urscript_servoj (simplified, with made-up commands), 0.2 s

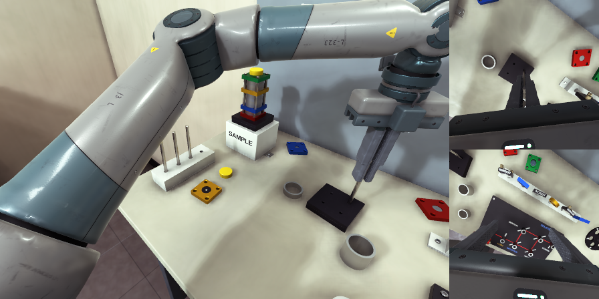R joints 6 134 21 117 141 -90 34, 365 -374 239, 0 0 -100, 0 -100 0, 128. L joints 112 4 -89 85 -69 94 -80, 547 -93 107, 0 0 -100, 31 -95 0, 7. Torso joints 514. Base. Head 23 35. Camera 135 32 397, 76 32 -57, 39 -92 0
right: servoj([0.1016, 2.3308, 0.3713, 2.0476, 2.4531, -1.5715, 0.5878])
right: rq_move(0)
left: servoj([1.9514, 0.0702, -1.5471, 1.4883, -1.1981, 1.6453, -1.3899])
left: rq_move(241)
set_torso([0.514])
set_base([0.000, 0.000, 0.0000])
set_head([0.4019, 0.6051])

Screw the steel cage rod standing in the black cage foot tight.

left: servoj([1.9488, 0.0711, -1.5478, 1.4924, -1.1995, 1.6443, -1.3930])
left: rq_move(255)
set_base([0.000, 0.000, -0.0002])
